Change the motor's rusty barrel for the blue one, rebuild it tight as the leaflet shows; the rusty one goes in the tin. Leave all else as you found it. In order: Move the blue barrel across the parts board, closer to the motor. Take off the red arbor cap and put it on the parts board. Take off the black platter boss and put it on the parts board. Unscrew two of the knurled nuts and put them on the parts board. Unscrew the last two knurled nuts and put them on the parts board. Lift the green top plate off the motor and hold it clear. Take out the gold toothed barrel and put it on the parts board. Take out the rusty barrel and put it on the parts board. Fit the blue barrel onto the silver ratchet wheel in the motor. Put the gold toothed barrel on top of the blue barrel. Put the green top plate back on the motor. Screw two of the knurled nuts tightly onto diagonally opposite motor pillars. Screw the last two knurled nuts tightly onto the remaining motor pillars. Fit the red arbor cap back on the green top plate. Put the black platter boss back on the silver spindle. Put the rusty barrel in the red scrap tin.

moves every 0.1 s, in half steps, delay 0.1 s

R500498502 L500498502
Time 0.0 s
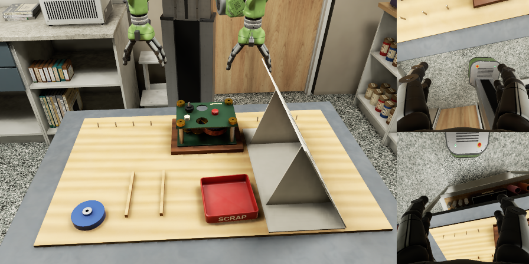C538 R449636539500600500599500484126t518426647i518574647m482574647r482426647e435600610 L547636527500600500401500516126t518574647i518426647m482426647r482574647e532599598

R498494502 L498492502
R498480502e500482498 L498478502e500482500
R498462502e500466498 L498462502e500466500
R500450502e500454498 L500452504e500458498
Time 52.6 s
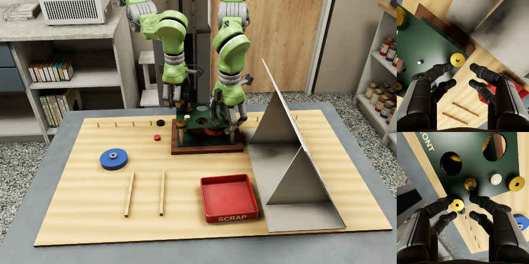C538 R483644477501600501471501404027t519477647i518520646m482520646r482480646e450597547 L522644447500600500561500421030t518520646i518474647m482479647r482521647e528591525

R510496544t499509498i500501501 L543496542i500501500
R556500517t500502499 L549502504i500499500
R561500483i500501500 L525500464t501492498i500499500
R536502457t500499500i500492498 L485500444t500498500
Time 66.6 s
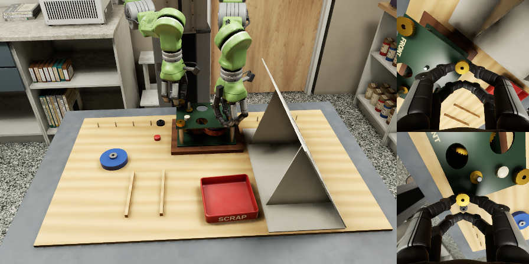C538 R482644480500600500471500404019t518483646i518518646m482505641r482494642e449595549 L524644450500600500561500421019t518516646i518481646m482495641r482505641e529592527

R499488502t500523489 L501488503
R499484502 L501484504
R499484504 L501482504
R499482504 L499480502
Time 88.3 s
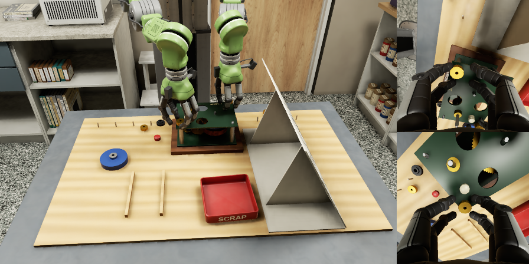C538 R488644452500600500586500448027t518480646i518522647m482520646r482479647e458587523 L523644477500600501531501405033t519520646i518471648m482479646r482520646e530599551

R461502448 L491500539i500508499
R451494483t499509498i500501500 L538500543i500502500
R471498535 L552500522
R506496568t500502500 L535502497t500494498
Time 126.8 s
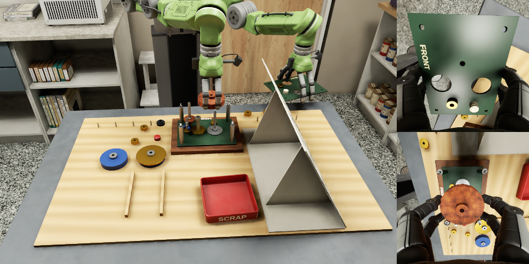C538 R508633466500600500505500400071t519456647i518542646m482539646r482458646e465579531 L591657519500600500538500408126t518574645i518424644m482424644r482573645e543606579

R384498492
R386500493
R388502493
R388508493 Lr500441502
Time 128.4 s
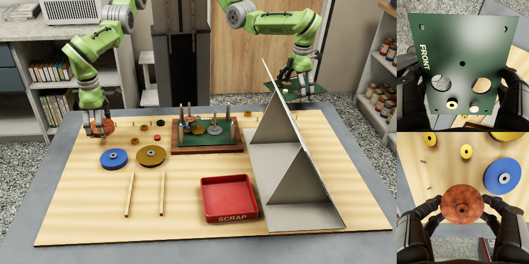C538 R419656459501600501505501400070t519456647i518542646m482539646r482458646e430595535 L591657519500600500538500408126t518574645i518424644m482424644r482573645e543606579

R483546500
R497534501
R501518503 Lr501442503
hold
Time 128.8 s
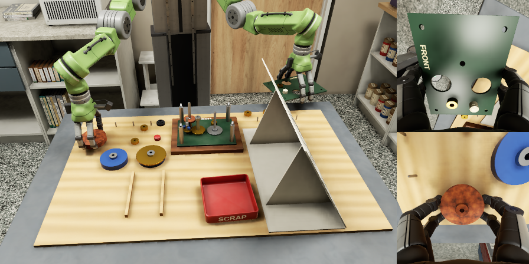C538 R413666458501600501505501400070t519456647i518542646m482539646r482458646e428599534 L591657519500600500538500408126t518574645i518424644m482424644r482573645e543606579

R501496503
hold
hold
hold
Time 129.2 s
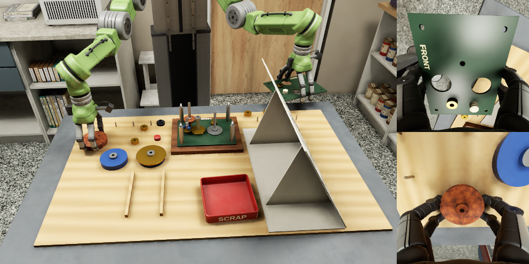C538 R413667458500600500505500400070t519456647i518542646m482539646r482458646e428599534 L591657519500600500538500408126t518574645i518424644m482424644r482573645e543606579

hold
Ri501442474m501444474r501559474
R501496503i501442474m501444474r501559474
Ri501442474m501444474r501559474
R501496503i501442474m501444474r501559474
Ri501442474m501444474r501559474
Ri501442474m501444474r501559474
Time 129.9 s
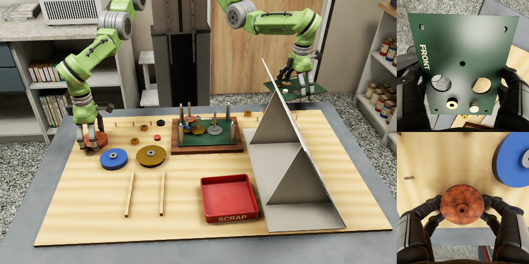C538 R414668458500600500505500400070t519456647i518542646m482539646r482458646e428599534 L591657519500600500538500408126t518574645i518424644m482424644r482573645e543606579

R499498504t499530494i501453484m501455484r501547484
Rt500511499i500483498m500483498r500517498
Rt500499500i500500501m500500501r500500501
Rt500499500i500501500m500501500r500499500
Rt500498500i500501500m500501500r500499500
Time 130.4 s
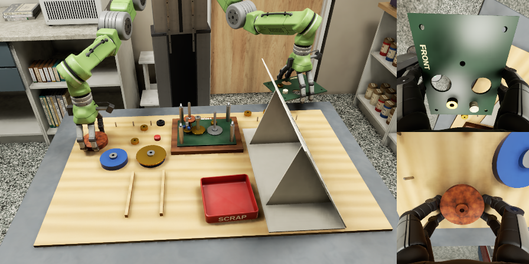C538 R414668458500600500505500400073t519454647i518543647m482541647r482456647e428600534 L591657519500600500538500408126t518574645i518424644m482424644r482573645e543606579

Rt500498500i500501500m500501500r500499500
Rt500495500i500505500m500506500r500495500 Li501566502m501569501r501443503
Rt499490500i500512500m500515500r500488500
Ri500512499m500516499r500488499
Rt499495500i500508500m500510500r500492500
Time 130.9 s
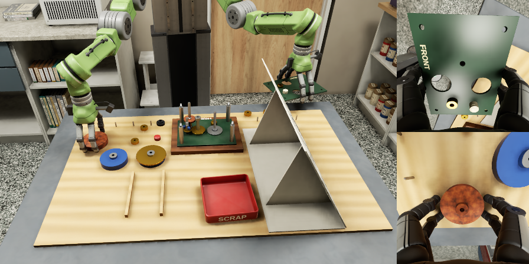C538 R414667458500600500505500400082t519450647i518547647m482545647r482453647e428599534 L591657519500600500538500408126t518574645i518424644m482424644r482573645e543606579

Rm500503500r500497500
hold
R499498502m500499500
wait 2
R506494496
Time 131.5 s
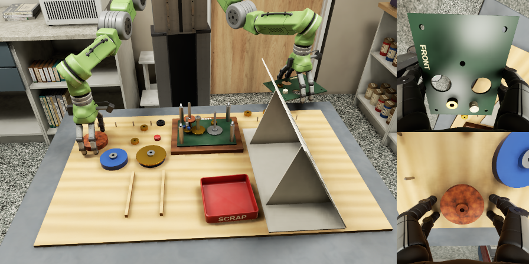C538 R414667458500600500505500400099t518443647i518557647m482557647r482443647e428599534 L591657519500600500538500408126t518574645i518424644m482424644r482573645e543606579

R513490487
R525486477
R534482467
R545472454r500502500
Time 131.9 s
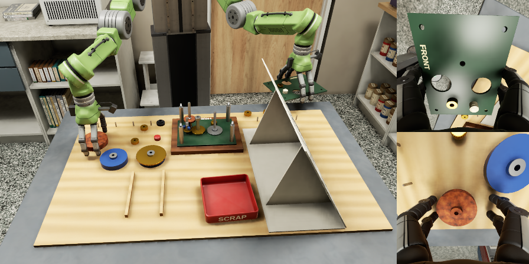C538 R418666455500600501505501400099t518443647i518557647m482557647r482439646e429598532 L591657519500600500538500408126t518574645i518424644m482424644r482573645e543606579

R555466443r500506501
R561468440i500502499
R557468445r500501500
R546472459
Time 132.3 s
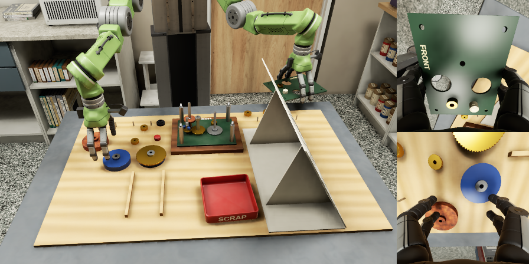C538 R429660443500600501505501400098t518443647i518557647m482557647r482443647e432591521 L591657519500600500538500408126t518574645i518424644m482424644r482573645e543606579

R531478471
R516488484
hold
hold
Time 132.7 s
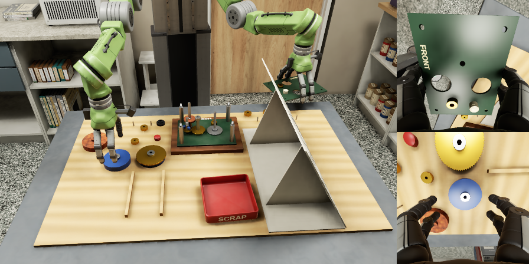C538 R435656437500600501505501400098t518443647i518557646m482557647r482443647e436586514 L591657519500600500538500408126t518574645i518424644m482424644r482573645e543606579

hold
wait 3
R497498503
hold
R497498503
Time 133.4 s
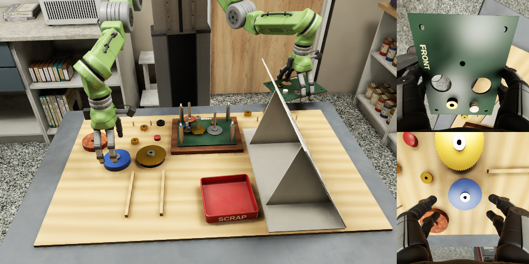C538 R435656437500600500505500400098t518443647i518557646m482557647r482443647e436586514 L591657519500600500538500408126t518574645i518424644m482424644r482573645e543606579

hold
hold
R507516498t500502500i500498500m500498500r500502500
R515532494t500507501i500489501m500490501r500510501
R512542496t500502500i500499500m500499500r500502500
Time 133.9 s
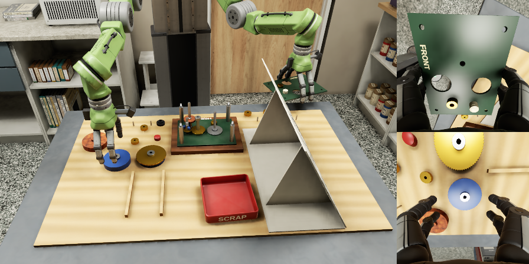C538 R436657436500600500505500400097t518443647i518557646m482557647r482443647e436586513 L591657519500600500538500408126t518574645i518424644m482424644r482573645e543606579

R504540499t500508500i500488500m500488500r500512500
R499532502t500498499i500504499m500504499r500496499
R499522504i500504500
R499510504t500495500
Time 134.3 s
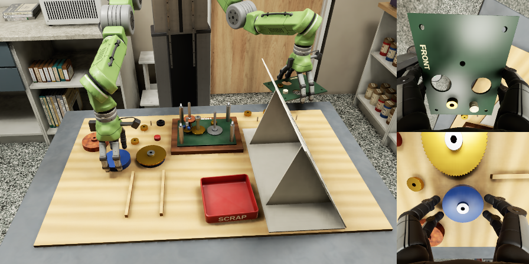C538 R437666435500600501505501400082t518450647i518548647m482548647r482452647e437587511 L591657519500600500538500408126t518574645i518424644m482424644r482573645e543606579

Rm500503500r500497500
hold
hold
hold
hold
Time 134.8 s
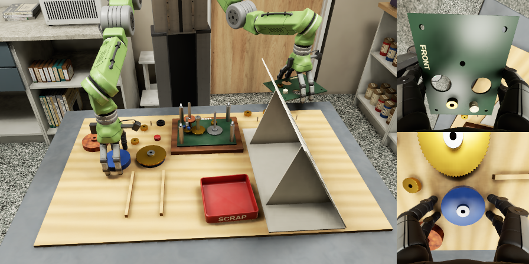C538 R437668435500600500505500400094t518445647i518555647m482555647r482445647e437588511 L591657519500600500538500408126t518574645i518424644m482424644r482573645e543606579

Rt500508500i500495500m500495500r500506500
Rt500514500i500489500m500489500r500511500
Ri500489500m500488500r500512500
Ri500489500m500488500r500511500
Rt500491500i500495500m500495500r500505500
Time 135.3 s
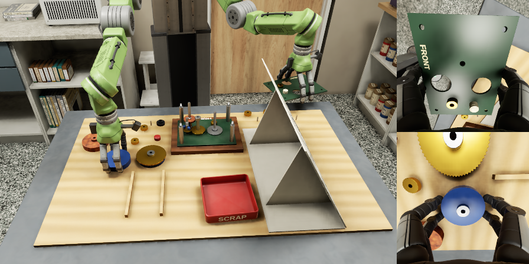C538 R437668435500600500505500400074t518456647i518546647m482545647r482455647e437588511 L591657519500600500538500408126t518574645i518424644m482424644r482573645e543606579

Rt500499500i500490499m500490499r500510499
Rt500518498i500466493m500466493r500534493
Rt500538491i500446480m500446480r500555479
Rt500540488i500441474m500441474r500561473
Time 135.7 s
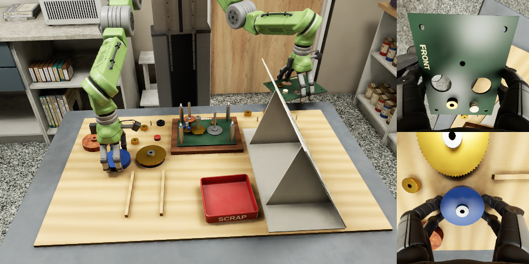C538 R437668435500600500505500400070t518456647i518542646m482542646r482457646e437588511 L591657519500600500538500408126t518574645i518424644m482424644r482573645e543606579

hold
R499488504
R499474504t499536490i500444476m500444476r500558475
R509456505t499535491i500445477m500445477r500556476
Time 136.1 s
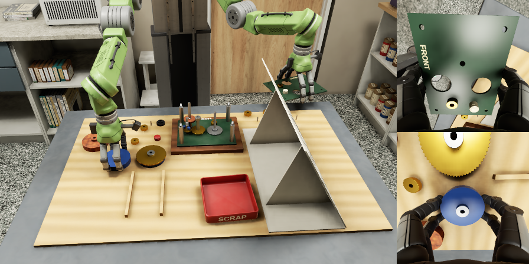C538 R437668436500600500505500400068t519457646i518541646m482541646r482458646e437588511 L591657519500600500538500408126t518574645i518424644m482424644r482573645e543606579

R527442514t499534491i500446478m500446478r500556477
R549430523e523492520
R569424532t499533492i500447479m500447479r500555478
R581424536
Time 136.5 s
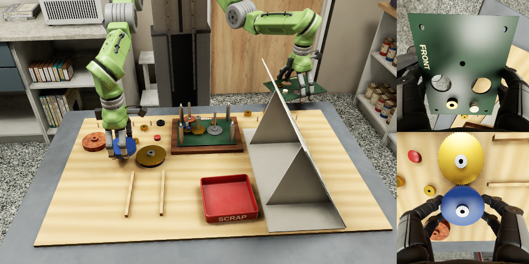C538 R445655438500600500505500400069t519457646i518541646m482541646r482458646e439587515 L591657519500600500538500408126t518574645i518424644m482424644r482573645e543606579

R584424537
R584426537
R586430538
R590444539
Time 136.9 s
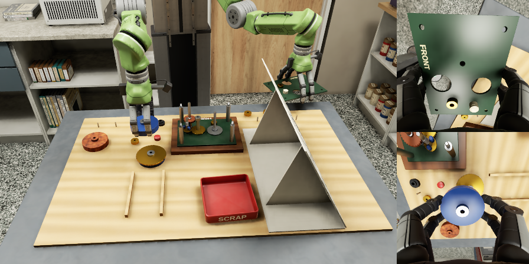C538 R463640446500600499505499400069t519457646i518541646m482541646r482458646e446583522 L591657519500600500538500408126t518574645i518424644m482424644r482573645e543606579

R598460542
R602478548
R605486546 Li501566502m501569501r501444503
R605492546 Li501566502m501569501r501444503
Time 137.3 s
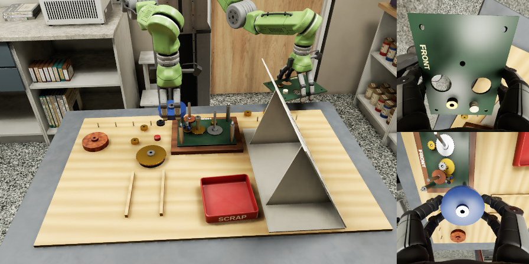C538 R484634454500600500505500400069t519457646i518541646m482541646r482458646e454578526 L591657519500600500538500408126t518574645i518424644m482424644r482573645e543606579

R605492546e548496508 Li501566502m501569501r501444503
R599496544 Li501566502m501569501r501444503
R591502542 Li501566502m501569501r501444503
R567512532 Li501566502m501569501r501444503
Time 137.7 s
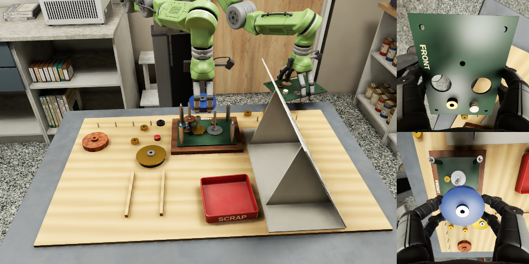C538 R506634463500600500505500400069t519457646i518541646m482541646r482458646e464577529 L591657519500600500538500408126t518574645i518424644m482424644r482573645e543606579

R535530521 Li501566502m501569501r501443503
R508530509 Li501566502m501569501r501443503
R497514503 Li501566502m501569501r501443503
R495500502 Li501566502m501569501r501444503
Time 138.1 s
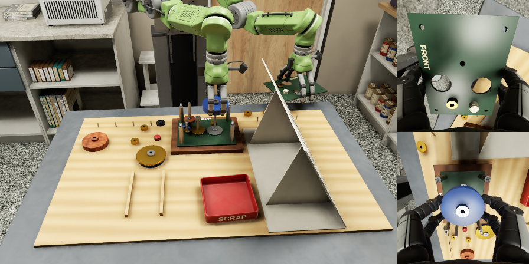C538 R514640467500600500505500400069t519457646i518541646m482541646r482458646e469579530 L591657519500600500538500408126t518574645i518424644m482424644r482573645e543606579

Re504514495 Li501566502m501569501r501444503
Re503516497 Li501566502m501569501r501443503e503496497
Li501566502m501569501r501443503
Li501566502m501569501r501443503
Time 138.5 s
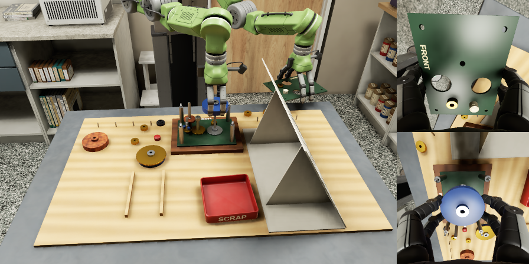C538 R514640467500600500505500400069t519457646i518541646m482541646r482458646e469581530 L591657519500600500538500408126t518574645i518424644m482424644r482573645e543606579

Li501566502m501569501r501443503
Li501566502m501569501r501443503
Li501566502m501569501r501443503
Li501566502m501569501r501443503
R495494502 Li501566502m501569501r501443503
Li501566502m501569501r501443503
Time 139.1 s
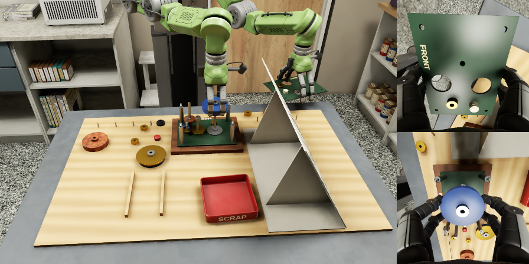C538 R514640467500600500505500400069t519457646i518541646m482541646r482458646e469581530 L591657519500600500538500408126t518574645i518424644m482424644r482573645e543606579

Li501565502m501569501r501443503
Li501565502m501569501r501443503
Ri501446478m501446478r501555477 Li501565502m501569501r501443503
Re503488497 Li501566502m501569501r501443503e503488497
R497502501 Li501566502m501569501r501443503
R499510502 Li501566502m501569501r501443503
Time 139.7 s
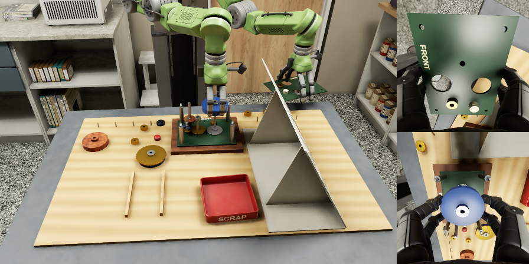C538 R513640467500600500505500400069t519457646i518541646m482541646r482458646e469581530 L591657519500600500538500408126t518574645i518424644m482424644r482573645e543605579

R497514503 Li501566502m501569501r501443503
R497506503 Li502566502m501569501r501443503
R497504503 Li502565502m501569501r501443503
R497504503 Li502565502m502569501r501443503
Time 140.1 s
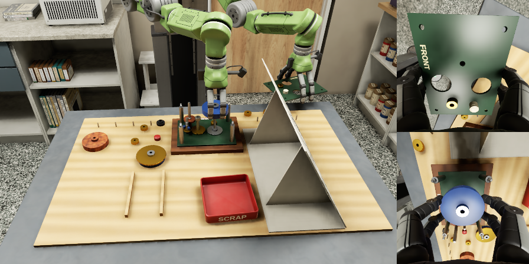C538 R514643466500600500505500400069t519457646i518541646m482541646r482458646e469581530 L591657519500600500538500408126t518574645i518424644m482424644r482573645e543605579

R497500503 Li502565502m502569501r501443503
Li502565502m502569501r501443503
Li502565502m502569501r501443503
Li502565502m502569501r501443503
Li502565502m502569501r501443503
Li502565502m502569501r501443503
Ri501447478m501447478r501555477 Li502565502m502569501r501443503
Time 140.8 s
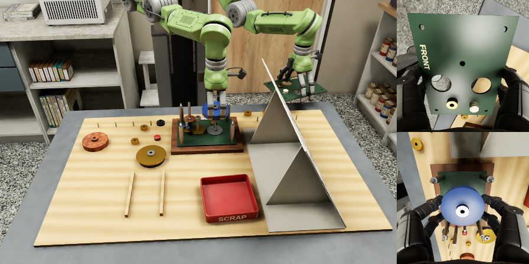C538 R514644466500600500505500400069t519457646i518541646m482541646r482458646e469582530 L591657519500600500538500408126t518574645i518424644m482424644r482573645e543605579

Li502565502m502569501r501443503
R497500503 Li502565502m502569501r501443503
R497520503 Li502565502m502569501r501443503
R497542503t499534492i501447479m501447479r501555478 Li502565502m502569501r501443503
R497554503i501447479m501447479r501555478 Li502565502m502569501r501443503
R497550503i501447479m501447479r501555478 Li502565502m502569501r501443503
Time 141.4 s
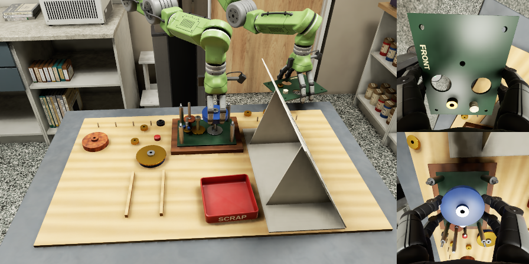C538 R514649467500600500505500400069t519457646i518541646m482541646r482458646e469584530 L591657519500600500538500408126t518574645i518424644m482424644r482573645e543605579

R495538502i501447479m501447478r501555478 Li502565502m502569501r501443503
R497522503i501447479m501447478r501555478 Li502565502m502569501r501443503
R497508503i501447478m501447478r501555477 Li502565502m502569501r501443503
Ri501446478m501446478r501556477 Li502565502m502569501r501443503
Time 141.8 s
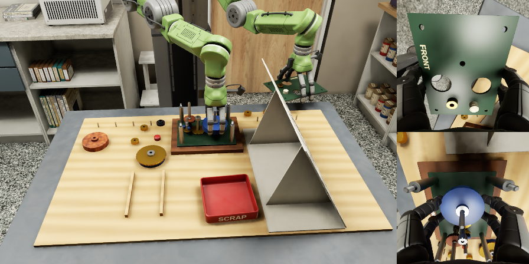C538 R514658466500600500505500400069t519457646i518541646m482541646r482458646e469588530 L591657519500600500538500408126t518574645i518424644m482424644r482573645e543605579

Ri501446478m501446478r501556477 Lt499446503i502565502m502569501r501443503
Ri501446478m501446478r501556477 Li502565502m502569501r501443503
Ri501446478m501446478r501556477 Li502565502m502569501r501443503
Ri501446478m501446478r501556477 Li502565502m502569501r501443503
Ri501446478m501446478r501555477 Li502565502m502569501r501443503
Ri501446478m501446478r501555477 Li502565502m502569501r501443503
R497498503t499526495i501457487m501457487r501544486 Li502565502m502569501r501443503
Rt500509499i500485498m500484498r500516498 Li502565502m502569501r501443503
Rt500499500i500501500m500501500r500500501 Li502565502m502569501r501443503
Rt500499500i500501500m500501500r500499500 Li501565502m501569501r501443503
Rt500499500i500501500m500501500r500499500 Li501565502m501569501r501443503
